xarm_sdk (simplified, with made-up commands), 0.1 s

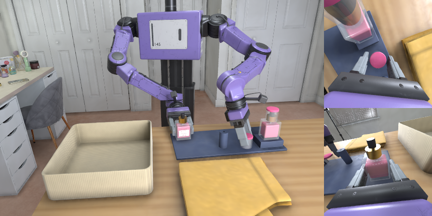R 571 142 39, 91 33 -25, 34 -94 0, 62. L 598 378 42, 9 33 -94, 96 -28 0, 53. Camera 1398 271 491, -89 -23 -39, -23 97 -4
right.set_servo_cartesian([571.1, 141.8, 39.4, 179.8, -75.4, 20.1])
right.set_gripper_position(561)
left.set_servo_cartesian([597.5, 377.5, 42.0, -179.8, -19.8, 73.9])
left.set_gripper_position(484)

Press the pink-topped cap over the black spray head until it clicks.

right.set_servo_cartesian([572.2, 142.0, 37.3, 179.6, -75.2, 20.4])
right.set_gripper_position(470)
left.set_servo_cartesian([598.6, 377.7, 41.1, -180.0, -19.6, 74.0])
left.set_gripper_position(122)
